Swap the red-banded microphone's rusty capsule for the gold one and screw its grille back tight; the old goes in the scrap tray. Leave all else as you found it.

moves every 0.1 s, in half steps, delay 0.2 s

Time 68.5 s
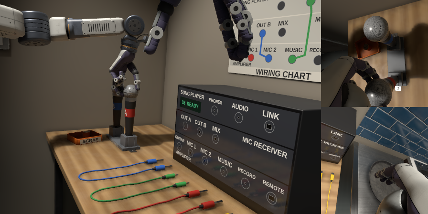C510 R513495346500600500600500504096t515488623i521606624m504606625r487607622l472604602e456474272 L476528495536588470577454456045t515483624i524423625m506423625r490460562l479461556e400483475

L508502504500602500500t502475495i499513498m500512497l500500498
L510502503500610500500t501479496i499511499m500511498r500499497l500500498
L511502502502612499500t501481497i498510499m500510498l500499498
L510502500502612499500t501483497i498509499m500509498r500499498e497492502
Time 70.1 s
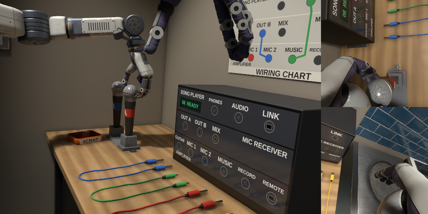C510 R513495346500600500600500504096t515488623i521606624m504606625r487607622l472604602e456474272 L477529494467589533428454552046t515484624i524423625m506423625r490457556l478459551e399482475

L492502499498612501500
L490500500498612501500
L490500500500614500500
L491500504500612500500
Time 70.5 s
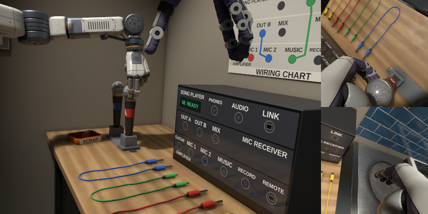C510 R513495346500600500600500504096t515488623i521606624m504606625r487607622l472604602e456474272 L477529493498589546481454587046t515484624i524423625m506423625r490457556l478459551e399482475

L492500506500612500500t501478495i499511498m500510497
L494500505498590501500t500489499i499505499m500505499e500490500
L495500504498556501500t500501500i500499500m500499500e500492500
L500500503500526500500t500502500i500498500m500498500
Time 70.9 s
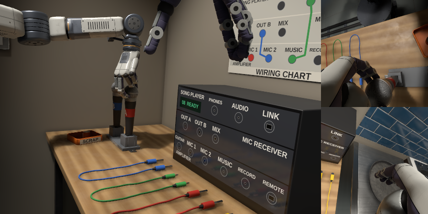C510 R513495346500600500600500504096t515488623i521606624m504606625r487607622l472604602e456474272 L476529494535589531556454569046t515484624i524423625m506423625r490457556l478459551e399482475

Lt500504500i500496500m500496500
hold
Lt500503500
Lt500501500r500501502l500501502
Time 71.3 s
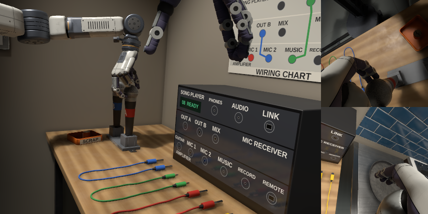C510 R513495346500600500600500504096t515488623i521606624m504606625r487607622l472604602e456474272 L476529494538589527563454562054t515488624i524419625m506419625r490457556l478459551e399481475

L502500499500472500500r500502506l501502505
L505500496500426500500r500501505l500501504
L508500494500398500500r500501503l501502503
L508500494500390500500t500499500r500500502l500501504
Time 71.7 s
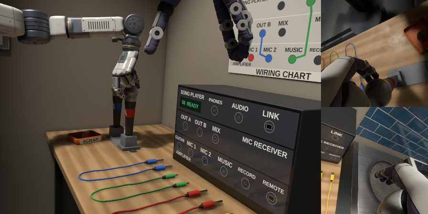C510 R513495346500600500600500504096t515488623i521606624m504606625r487607622l472604602e456474272 L476529494530589536545454576056t515489624i524418625m506419625r490459560l478460555e400482475

L508500497500388500500r500500502
L510500500500390500500r500500502l500499503e498492501
L510500503500390500500r500500502l501500502e498492501
L508498504500388500500r500500502l501500501
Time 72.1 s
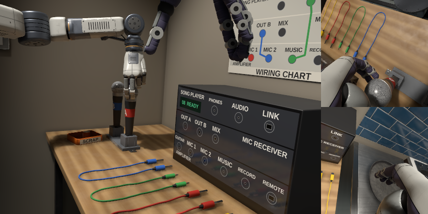C510 R513495346500600500600500504096t515488623i521606624m504606625r487607622l472604602e456474272 L477529493499589546484454587055t515488624i524418625m506419625r490459563l478461558e400483475

L506500505500388500500r500500502
L508500507502388499500
L506500508502388499500r500501501
L503500508500390500500
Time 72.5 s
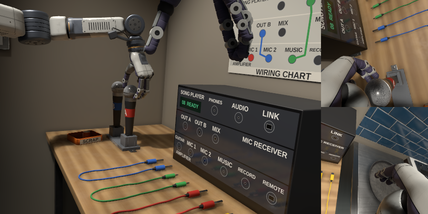C510 R513495346500600500600500504096t515488623i521606624m504606625r487607622l472604602e456474272 L478529494461588526420454538055t515488624i524418625m506419625r490459565l479461560e400482475

L502500509500390500500
L500500510500390500500e496492501
L497500510502388499500
L496500508502386499500
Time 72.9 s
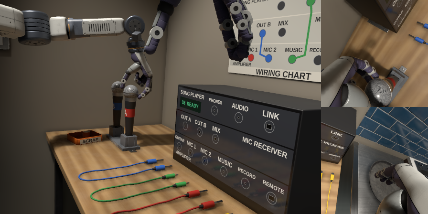C510 R513495346500600500600500504096t515488623i521606624m504606625r487607622l472604602e456474272 L478529494454588494415454475055t515488624i524418625m506419625r490460566l479461560e400482475

L495500506500388500500
L494500505500390500500
L492502503500390500500
L491500502500388500500
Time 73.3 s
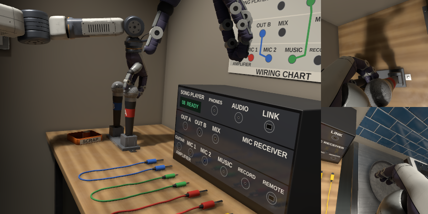C510 R513495346500600500600500504096t515488623i521606624m504606625r487607622l472604602e456474272 L477529495474589462462454420055t515488624i524418625m506419625r490460566l479461560e399482475

L490500500500388500500e500496500
L492500499500390500500
L490500497500388500500
L491500494498388501500t500499500i500501500m500501500
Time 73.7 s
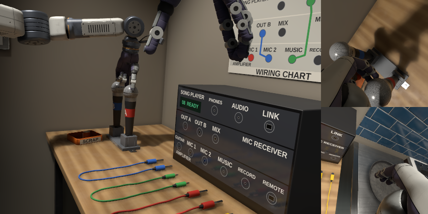C510 R513495346500600500600500504096t515488623i521606624m504606625r487607622l472604602e456474272 L477529495511589455534454418055t515488624i524418625m506419625r490460566l479461560e399482475

L495500496498414501500t500495500i500505500m500505500
L499500498500456500500
L500500500500486500500t500495500i500505500m500505500
Lt500499500i500501500m500501500
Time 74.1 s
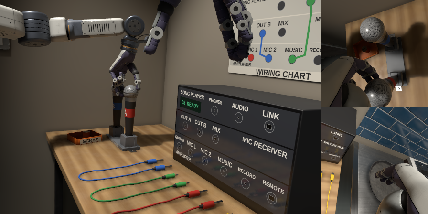C510 R513495346500600500600500504096t515488623i521606624m504606625r487607622l472604602e456474272 L476529495537589473579454459050t515486624i524421625m506421625r490460566l479461560e400483475

L500500500t501484498i499507499m500507498r500500499l500499499
L500500500500500500500t502470493i498513498m500514496r500500497l501500497
Lt503462489i498518496m500518494l501500497
Lt503464489r500500497l501500497
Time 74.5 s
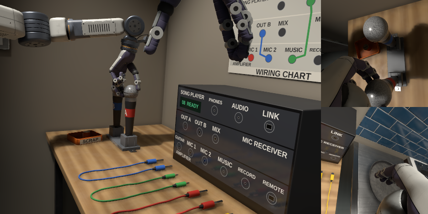C510 R513495346500600500600500504096t515488623i521606624m504606625r487607622l472604602e456474272 L476529495538589473580454461047t515485624i524423625m506422625r490460565l479461559e400483475

L501500502500526500500t503463489i498520496m500520494r500500497l501500497
L505502504500560500500
L506502505500584500500m499520494r500500497l500500498
L508502504500596500500e498492501
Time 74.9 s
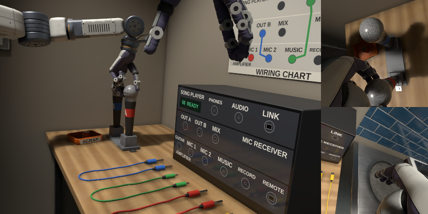C510 R513495346500600500600500504096t515488623i521606624m504606625r487607622l472604602e456474272 L476529495534588468574454450045t515483624i524423625m506423625r490460561l479461555e400483475

L508502501500600500500t503466490i498518497m499518495r500499497l500499498e497488502
L508502501500602500500t503467491i499517497m500517495
L509500498502604499500t502468491i499516497m500516495l500499498
L508502497502602499500r499499499l500499499
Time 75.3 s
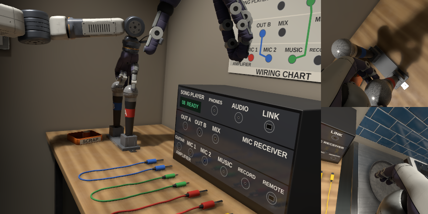C510 R513495346500600500600500504096t515488623i521606624m504606625r487607622l472604602e456474272 L477529495505588453523453415045t516484625i524423625m505423625r490460558l479460553e400482475

L508502497500600500500t501469492m500515496
L508502494500602500500t501470492i498515497r500499499l500499499
L507502492502602499500r500499499
L504500492502602499500
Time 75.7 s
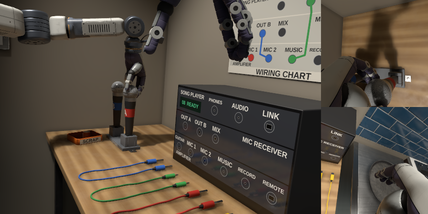C510 R513495346500600500600500504096t515488623i521606624m504606625r487607622l472604602e456474272 L477529495468588466450454427046t515484625i524423625m506423625r490459557l478459551e400482475

L501500492500602500500r500498499e497494502
L501502492500604500500
L500500493500602500500
L498500491500602500500t502469492
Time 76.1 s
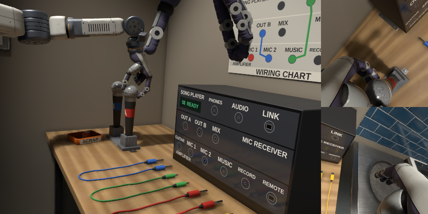C510 R513495346500600500600500504096t515488623i521606624m504606625r487607622l472604602e456474272 L478529494454589498413454481046t515484624i524423625m506423625r490457556l478458551e399481475

L497500492500596500500
L495500494500586500500
L496500495500572500500
L496500498500556500500
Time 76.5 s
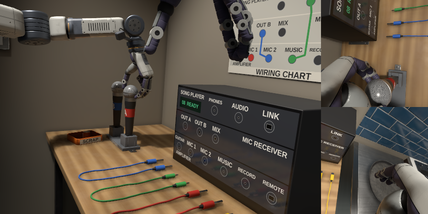C510 R513495346500600500600500504096t515488623i521606624m504606625r487607622l472604602e456474272 L478529494461588526419454536046t515484624i524423625m506423625r490457556l478458551e399482475

L496500498498548501500
L496500498498546501500
L496500498500546500500e498494501
L496500498500546500500
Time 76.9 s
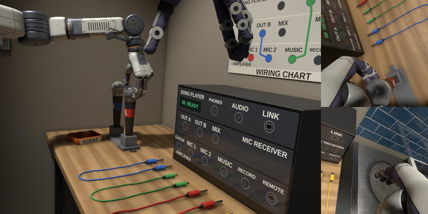C510 R513495346500600500600500504096t515488623i521606624m504606625r487607622l472604602e456474272 L477529493477588541445454569046t516484625i524423625m506423625r490457556l478458551e400483475

L497500500500538500500
L500500500500482500500t499468491i499517496m500516495
hold
hold
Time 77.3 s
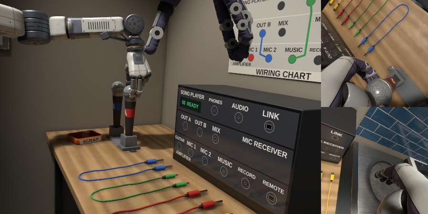C510 R513495346500600500600500504096t515488623i521606624m504606625r487607622l472604602e456474272 L477529493487588545460453579046t518484625i523423625m506423625r490457556l478458551e399482475

hold
Li498515497
L500498500500504500500
L500498500497510500500
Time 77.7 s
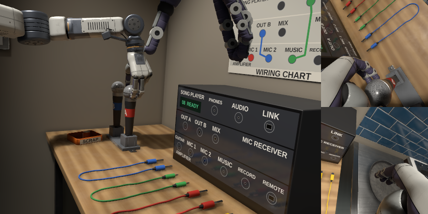C510 R513495346500600500600500504096t515488623i521606624m504606625r487607622l472604602e456474272 L477529493481588543451454574045t515484624i524424625m506423625r490457556l478458551e399482475

L500500500497514500500
L499500498500516500500
L499500498500518500500t502467491i499516497
L499500498500516500500t501466491i499517497
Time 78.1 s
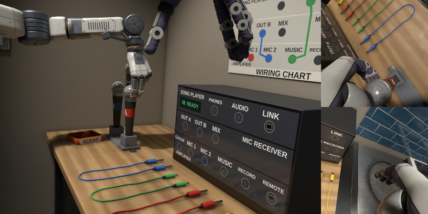C510 R513495346500600500600500504096t515488623i521606624m504606625r487607622l472604602e456474272 L477529493485589544458454578046t516484624i523423625m506423625r490457556l478458551e399482475

L497500500498516501500m500517495
L497500500498518501500t498466490
L497500500500516500500
L499500498500510500500
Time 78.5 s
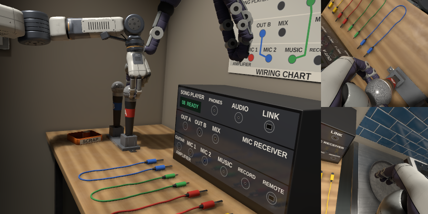C510 R513495346500600500600500504096t515488623i521606624m504606625r487607622l472604602e456474272 L477529493489589545466454582045t518484624i524423625m505423625r490457556l478458551e399482475

L500500500498508501500t497467491m501516495
L500500500498508501500
L499500498500506500500
L497500500500506500500
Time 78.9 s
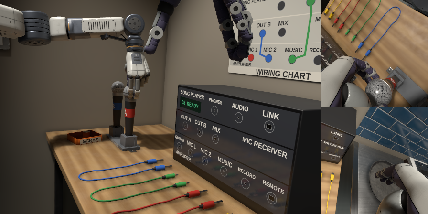C510 R513495346500600500600500504096t515488623i521606624m504606625r487607622l472604602e456474272 L477529493493589546472454584045t518484624i524423625m506423626r490457556l478458551e400482475

L497500500498508501500t496468491i499517497
L497500500498508501500
L500500500500498500500
Lt494468491m500515495
